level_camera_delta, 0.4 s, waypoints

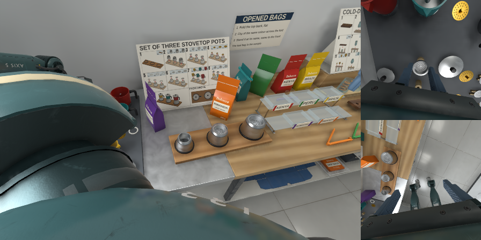R 356 162 199, 0 100 0, 71 0 -71, 110. L -408 456 463, 0 100 2, 7 2 -100, 40. Base. Head 45 47. Camera 537, 0 73 68, 100 0 0

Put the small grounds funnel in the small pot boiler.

R500500500 L543434478500500500494 B500500500
